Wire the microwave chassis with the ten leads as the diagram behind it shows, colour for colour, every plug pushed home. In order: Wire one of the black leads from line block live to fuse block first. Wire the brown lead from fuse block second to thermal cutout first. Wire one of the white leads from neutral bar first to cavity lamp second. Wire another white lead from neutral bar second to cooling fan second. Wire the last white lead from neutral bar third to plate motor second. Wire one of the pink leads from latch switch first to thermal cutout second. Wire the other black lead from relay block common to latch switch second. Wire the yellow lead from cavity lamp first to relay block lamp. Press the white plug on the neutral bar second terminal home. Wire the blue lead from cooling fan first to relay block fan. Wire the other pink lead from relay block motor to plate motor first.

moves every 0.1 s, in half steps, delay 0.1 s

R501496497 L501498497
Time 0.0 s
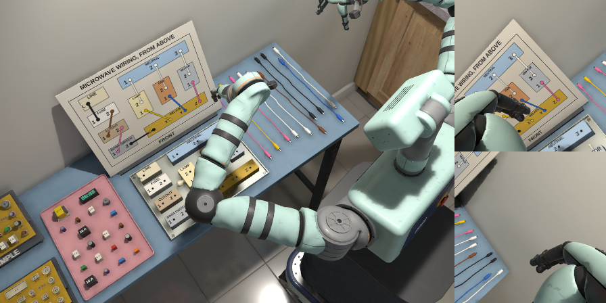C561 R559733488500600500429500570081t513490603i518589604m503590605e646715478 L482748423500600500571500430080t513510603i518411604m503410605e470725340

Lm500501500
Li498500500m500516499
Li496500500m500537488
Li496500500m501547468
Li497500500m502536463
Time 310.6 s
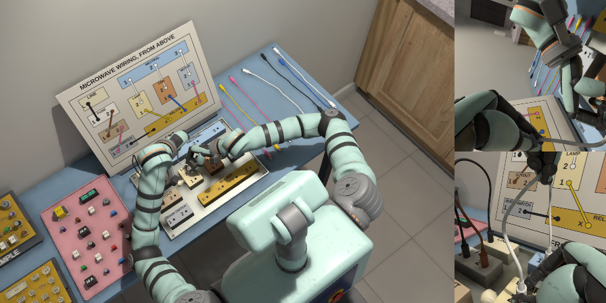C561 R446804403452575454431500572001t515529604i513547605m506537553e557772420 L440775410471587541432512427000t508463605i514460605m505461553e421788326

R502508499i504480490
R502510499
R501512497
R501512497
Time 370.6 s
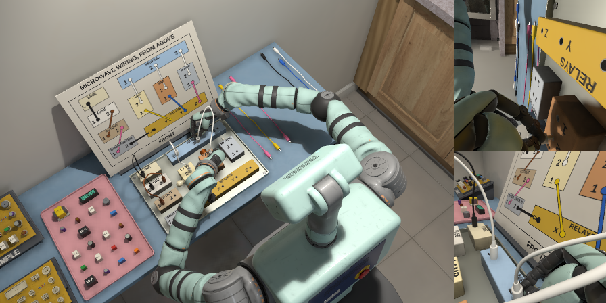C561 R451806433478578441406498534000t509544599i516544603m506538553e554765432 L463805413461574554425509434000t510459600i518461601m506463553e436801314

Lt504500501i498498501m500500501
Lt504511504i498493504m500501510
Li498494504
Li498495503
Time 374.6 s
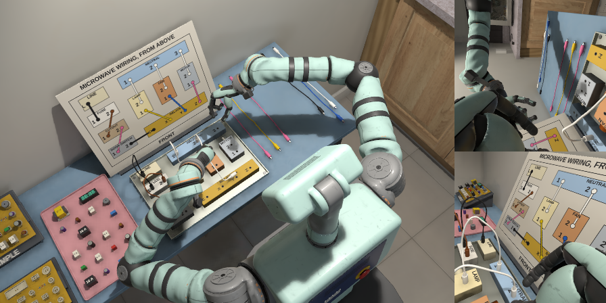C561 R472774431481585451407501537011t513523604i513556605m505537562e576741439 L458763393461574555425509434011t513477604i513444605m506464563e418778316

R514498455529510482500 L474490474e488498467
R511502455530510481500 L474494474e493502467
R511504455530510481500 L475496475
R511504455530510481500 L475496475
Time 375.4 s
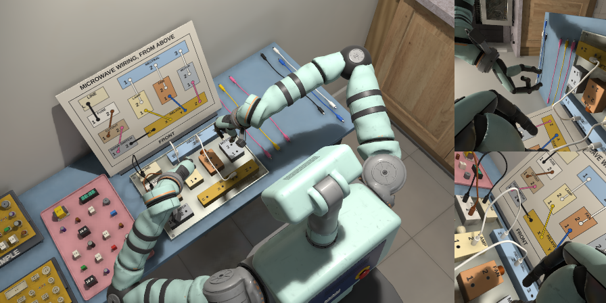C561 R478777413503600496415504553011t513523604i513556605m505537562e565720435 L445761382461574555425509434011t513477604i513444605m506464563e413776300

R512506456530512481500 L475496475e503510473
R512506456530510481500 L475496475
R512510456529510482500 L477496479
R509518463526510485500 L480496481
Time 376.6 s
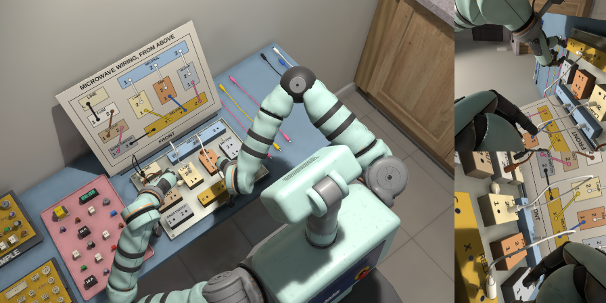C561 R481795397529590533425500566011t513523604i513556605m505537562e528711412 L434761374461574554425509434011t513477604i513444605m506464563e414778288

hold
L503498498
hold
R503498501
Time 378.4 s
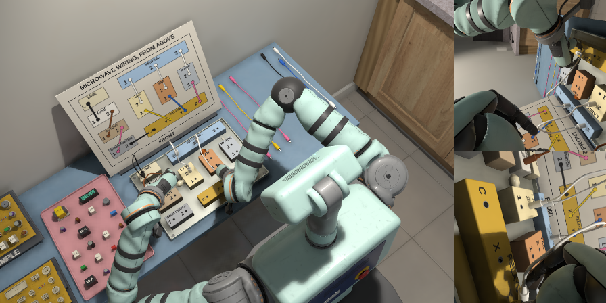C561 R480806396530589533426500567011t513523604i513556605m505537562e522719411 L434761374461574554425509434011t513477604i513444605m506464563e414778287

R503494501
hold
R504496500
hold
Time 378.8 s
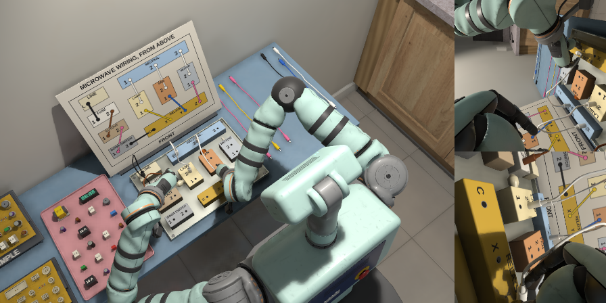C561 R480806397530589533426500567011t513523604i513556605m505537562e522719411 L435761374461574554425509434011t513477604i513444605m506464563e414778287

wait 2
R502498499t500502500i500497500
Rt500504500i500495500
Rt500504500i500495500
Rt500504500i500494500
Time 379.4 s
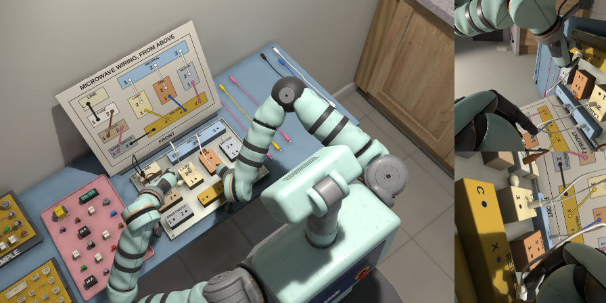C561 R480806397530589533426500567008t513524604i513554606m505537562e522719411 L434761374461574554425509434011t513477604i513444605m506464563e414778287

Rt500504500i501494500
Rt500504500i501494500
Rt500504500i501494499
Rt500501500i500497499
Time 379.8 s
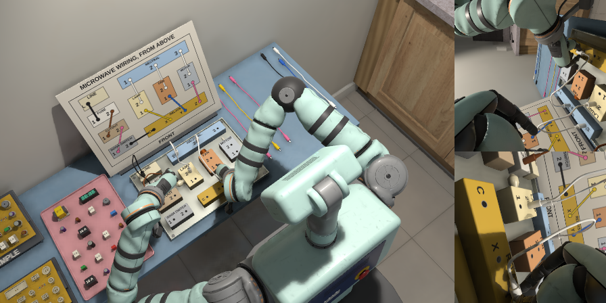C561 R480806397530589533426500567001t513529605i514548606m505537562e522719411 L435761374461574554425509434011t513477604i513444605m506464563e414778287

Rt500505498i501494497
Rt500507497i501493497m500499498
Rt500508498i501493498m500500497
hold
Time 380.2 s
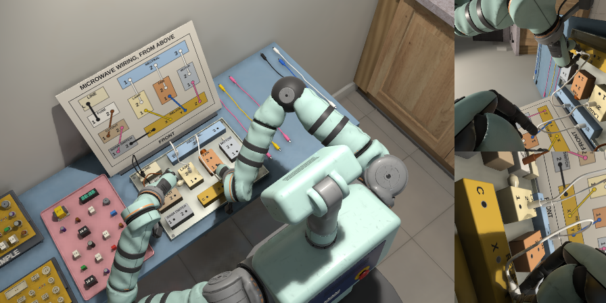C561 R480806397530589533426500567000t512531604i514544605m505537562e522719411 L435761374461574554425509434011t513477604i513444605m506464563e414778287

Rt501504499i501495499m500500497
hold
Rt502504499i501494498
Ri501495498
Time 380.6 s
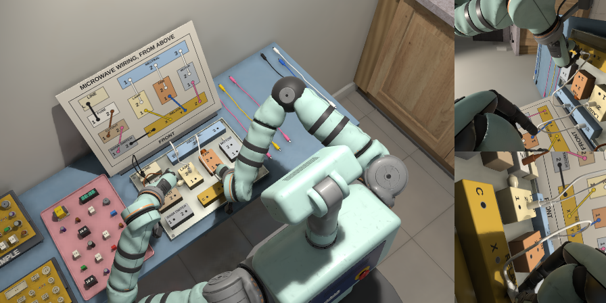C561 R480805397530589533426500567000t512533604i514543605m505537558e522719411 L434761374461574554425509434011t513477604i513444605m506464563e414778287

Rt501501499i500499499m500500501
Rt501496500i499506500m500500503
Rt501493501i499511501m500500505
Rt501492501i499511501m500499503
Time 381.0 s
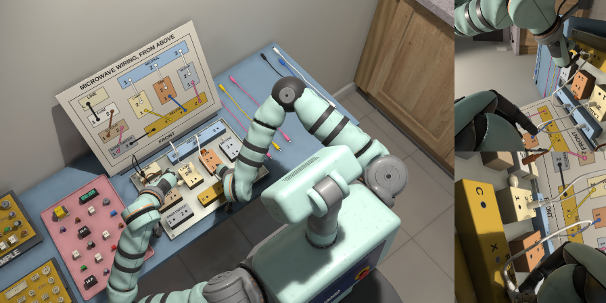C561 R480805397530589533426500567000t512531603i514545605m505537559e522719411 L435761374461574554425509434011t513477604i513444605m506464563e414778287

Rt501493501m500500502
hold
Rt500499500
Rt500501500
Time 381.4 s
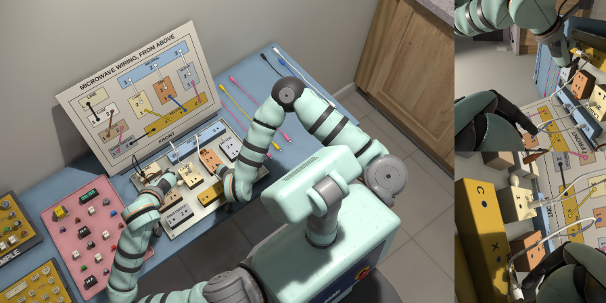C561 R480806397530589533426500567009t513523604i513554606m505537562e522719411 L434761374461574554425509434011t513477604i513444605m506464563e414778287

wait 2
Re504516511
Re507534521
Rt500499500e509540525
R503498501504508495500t500498500i500502500
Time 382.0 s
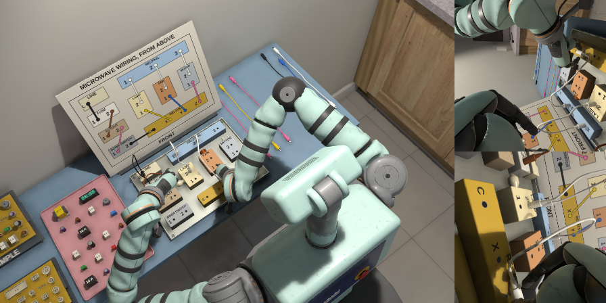C561 R480806396530589533426500567008t513524605i513554606m505537562e523722413 L435761374461574554425509434011t513477604i513444605m506464563e414778288

R500500500511516487500e472508470
R496498498514520485500
R498500497514520485500
R499502498512518484500
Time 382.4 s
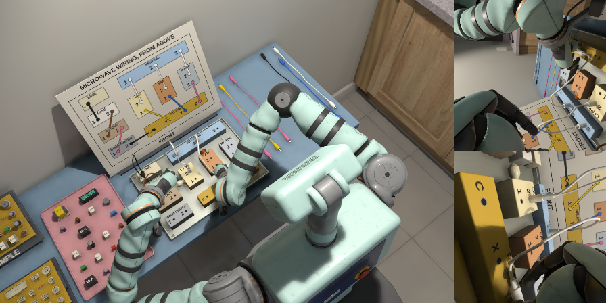C561 R480806397541584535433501574011t513523605i513556606m505537562e519724409 L434760374461574554425509434011t513477604i513444605m506464563e414778287

R498500501512518484500
R500500500511518487500
R500500500512516489500
R500500500508512491500
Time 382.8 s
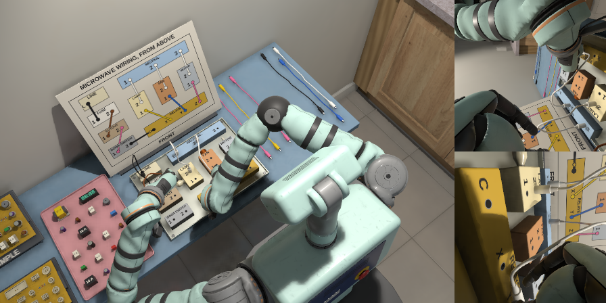C561 R480807397556575535445501583011t513523605i513556606m505537562e512725399 L434761374461574554425509434011t513477604i513444605m506464563e414778288

R501500497504506495500e492520493
R502500499503502498500
hold
hold
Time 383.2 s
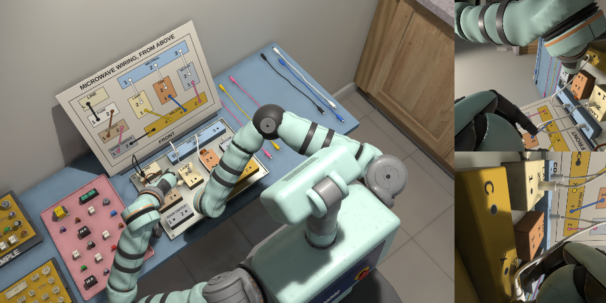C561 R480807397561571535450500587011t513523605i513556606m505537562e510727396 L434761374461574554425509434011t513477604i513444605m506464563e414778288

hold
R504498495
R506498494
hold
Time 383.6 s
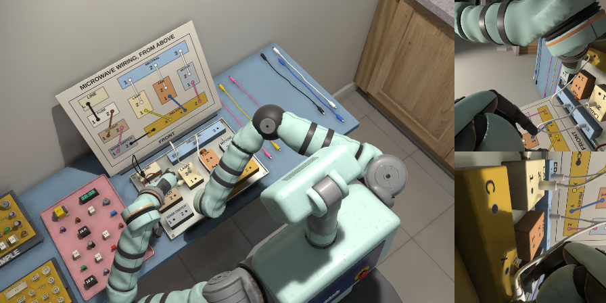C561 R480807396561570536450500587011t513523605i513556606m505537562e510727396 L435761374461574554425509434011t513477604i513444605m506464563e414778288

hold
hold
hold
hold
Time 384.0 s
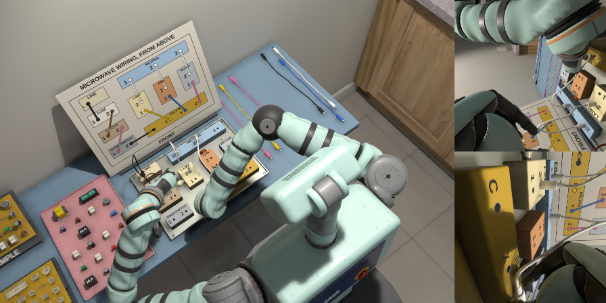C561 R480807396561570536450500587011t513523605i513556606m505537562e510727395 L434761374461574554425509434011t513477604i513444605m506464563e414778288

hold
hold
R503498498
R502498496t500503500i500497500
Rt500506500i500494500
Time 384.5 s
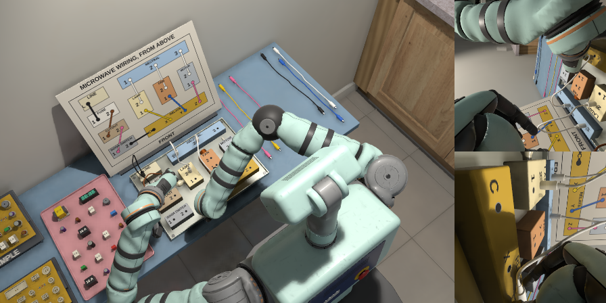C561 R480807396561570536450500587011t513523605i513556606m505537562e510727395 L434761374461574554425509434011t513477604i513444605m506464563e414778288

R503498498
Rt500505500i500494500
Rt500505500i501493500
Rt500505500i501493500
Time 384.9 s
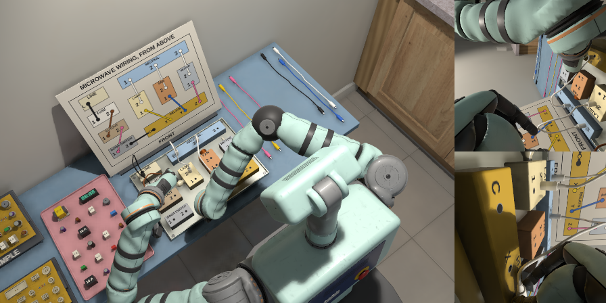C561 R480807395561570536450500587003t513528605i513551606m505537562e510727395 L434761374461574554425509434011t513477604i513444605m506464563e414778288

Rt500506498i501492497
Rt501511496i502488495m500500498
Rt502515494i503484493m500500497
Rt502514496i503485495
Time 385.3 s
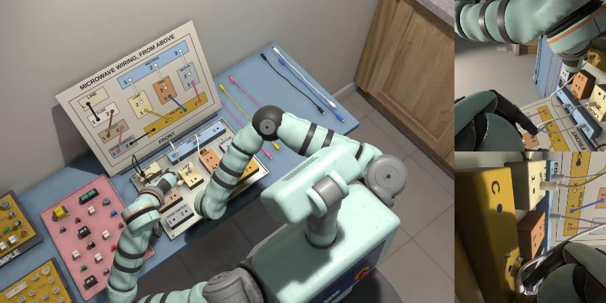C561 R480807395561570536450500587001t512529605i513549606m505537561e510727395 L435761374461574554425509434011t513477604i513444605m506464563e414778288

Rt502515495i503484494m500500497
hold
Rm500500497
hold
hold
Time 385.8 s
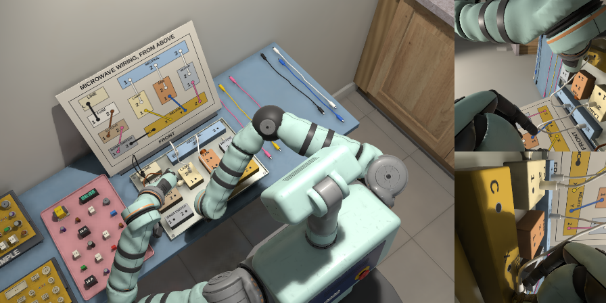C561 R480807396561570536450500587000t513530605i514549606m505537557e510727395 L435761374461574554425509434011t513477604i513444605m506464563e414778288

R502502499m500500498
hold
hold
Rt501514495m500500498
hold
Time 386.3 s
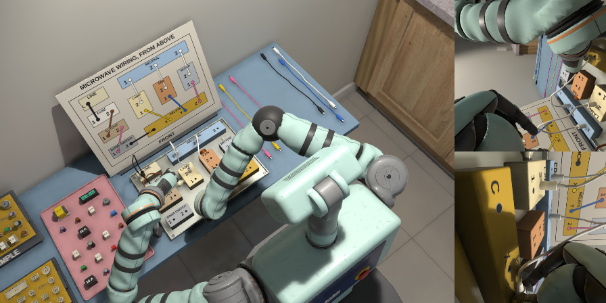C561 R480807396561570536450499587000t513530605i514549606m505537555e510727395 L435761374461574554425509434011t513477604i513444605m506464563e414778288

R503500501498500501500
R503492501496500505500
R503482501493500508500
R504476502489498513500t501513496i501486495m500501499
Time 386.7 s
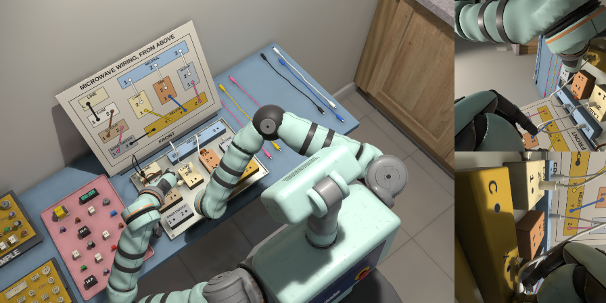C561 R480807396560572535450500587000t512530605i514548606m505537554e510726396 L434761374461574554425509434011t513477604i513444605m506464563e414778288

R505476504486498520500t502511497i501488496
R505476504482498524500t502513496i502486495e537488553
R505478504480498525500t502514495i503485494e542496559
R503480505481498527500t502515495
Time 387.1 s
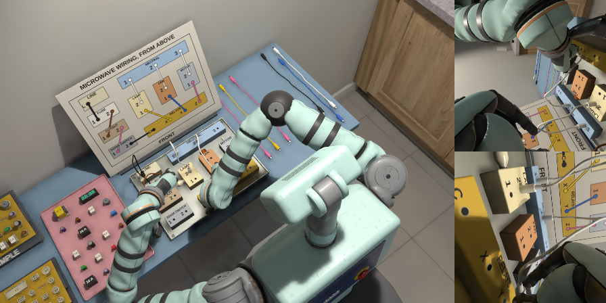C561 R480802396549583528448502586001t512529605i514549606m505538553e516722404 L435761374461574554425509434011t513477604i513444605m506464563e414778288

R503482505479498528500i502484494
R504482507477498529500i501485494
R504482507481498527500t502513496i501487495
R505488504488500516500t501509498i500491497
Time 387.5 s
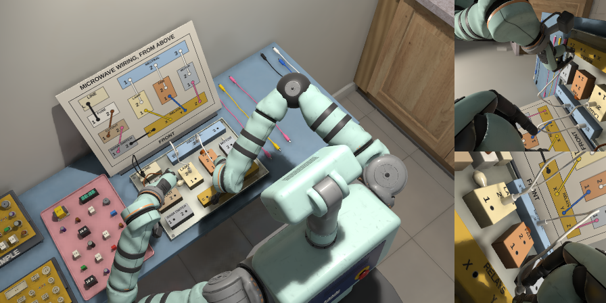C561 R479799397529595514446504584001t512529605i515548606m505538553e527721417 L434761374461574554425509434011t513477604i513444605m506464563e414778287

Rt501508498i501492498m500500501
hold
Ri501491497m500499502
R500496500498500501500
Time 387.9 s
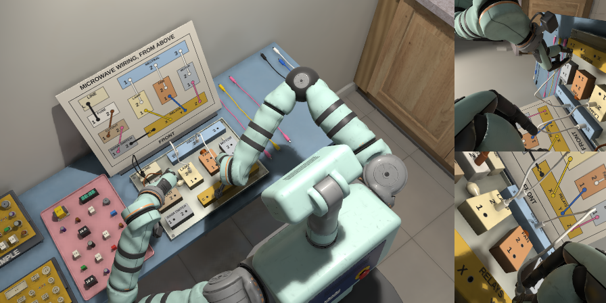C561 R479798397522597509446505584002t512529605i513549606m505538553e531722420 L435761374461574554425509434011t513477604i513444605m506464563e414778287

R496496509491498512500
R492498518482498522500
R492498523480498525500
R490496524481498527500t501510497i501490497
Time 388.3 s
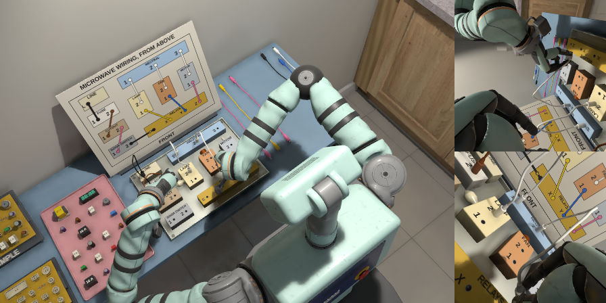C561 R477798399514599502445506583001t512529605i513549606m505537555e536725425 L434761374461574554425509434011t513477604i513444605m506464563e414778287

R488496523481498527500t501509497i501491497
R488496523480498525500t501510497i502489497
R489496522478498526500t501511496i502488496m500501499
R489498522479498528500t501513496i502487495
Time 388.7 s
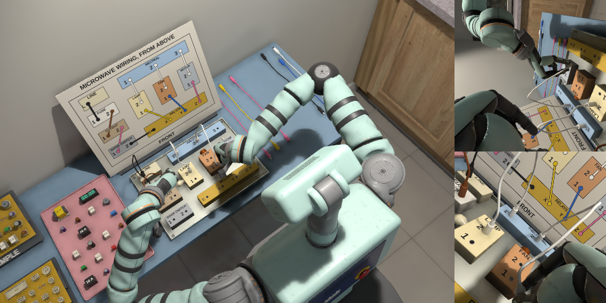C561 R474798404495599487442508581001t512529605i513549606m505537555e549733433 L435761374461574554425509434011t513477604i513444605m506464563e414778287

R489498522479498528500t501514495i502486494
R489498522479498528500t502515495i503485494m500500499
R487498521481500527500
R487498521481500527500
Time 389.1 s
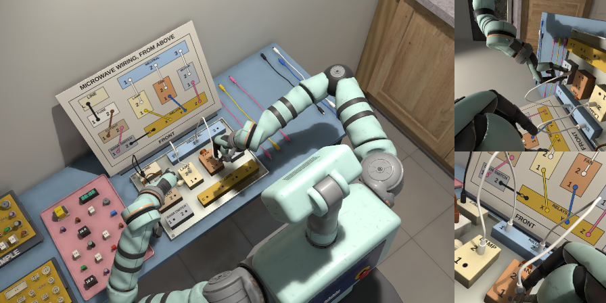C561 R470797409476593471439508579001t512529605i513548606m505538554e560742437 L435761374461574554425509434011t513477604i513444605m506464563e414778287

R488498523478498526500
R488500520478498526500
R487500521481498527500
R488498520483498526500
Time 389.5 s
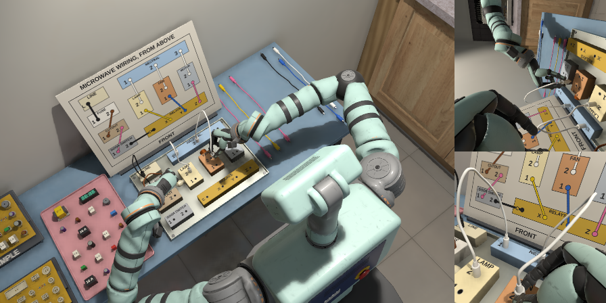C561 R466797413459581457437509577001t512529605i515548606m505538553e569750438 L435761374461574554425509434011t513477604i513444605m506464563e414778287

R495498512488500516500
hold
R502498499t502511496i500489496
Rt502508498i500493498
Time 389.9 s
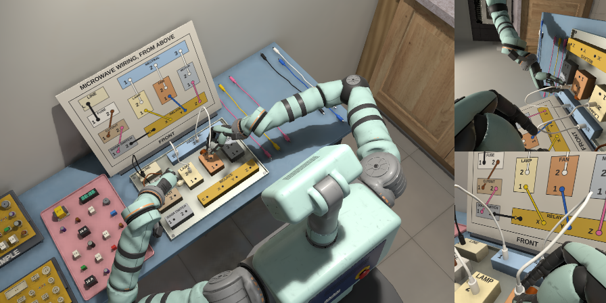C561 R464797416450571450435508576001t512529605i515548606m505538553e573755438 L435761374461574554425509434011t513477604i513444605m506464563e414778287

R502500499m500500501
R503514501497500495500i501492498
R504524500494500490500m500500502
R504516500
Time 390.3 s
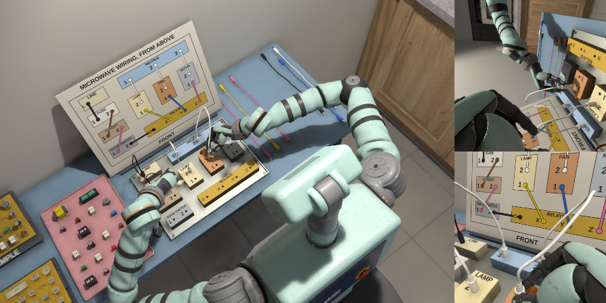C561 R464799416451571450435510576002t513529605i514549606m505538554e572755438 L435761374461574554425509434011t513477604i513444605m506464563e414778287

hold
hold
hold
hold
R501498497505500509500
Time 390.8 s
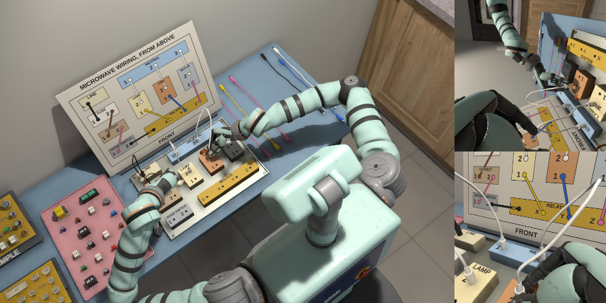C561 R464801416453572448436513576002t513529605i514549607m505538555e572755438 L435761374461574554425509434011t513477604i513444605m506464563e414778287

R500500496512500516500t500508498m500499501
hold
R502496496503500505500
Ri501492497
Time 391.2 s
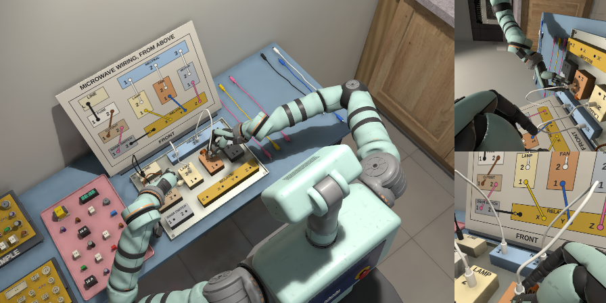C561 R464801416449571452435504576001t513529605i514549606m505537556e573760437 L435761374461574554425509434011t513477604i513444605m506464563e414778287

hold
R502498499
hold
R502498499497500499500
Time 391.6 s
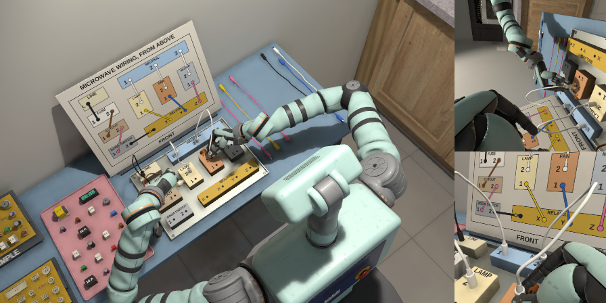C561 R464801416448571452435503576001t513529605i514548606m505537556e574761437 L435761374461574554425509434011t513477604i513444605m506464563e414778287

R503496501494500497500
R503498501
R502502499499500498500
R502504499
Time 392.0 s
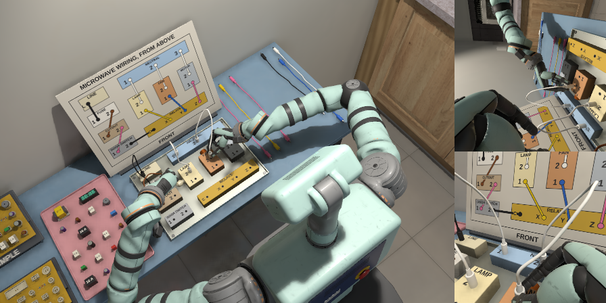C561 R464801416449570450435506576001t513529605i514548606m505537556e573759437 L435761374461574554425509434011t513477604i513444605m506464563e414778287

R502504499
R502504499
R503504498
R503504498t500509497
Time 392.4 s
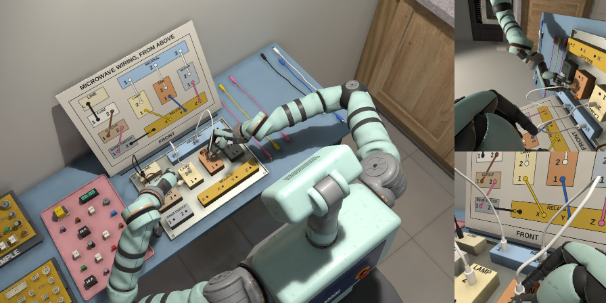C561 R464803416449570450435507576001t513529605i514548606m505537556e573760437 L435761374461574554425509434011t513477604i513444605m506464563e414778287

R502504499t500511496i501491497m500501499
R502504499t500512496i501490497m500501498
Rt500513496i502488496
Rt500514495i502487495m500500498
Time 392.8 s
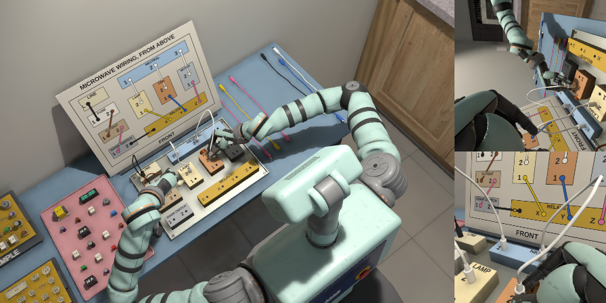C561 R464803416449570450435506576001t513529605i513548606m505538555e573761437 L435761374461574554425509434011t513477604i513444605m506464563e414778287

Ri502486495
hold
Rt500517494i503484494
R501504497t500518493i503483493
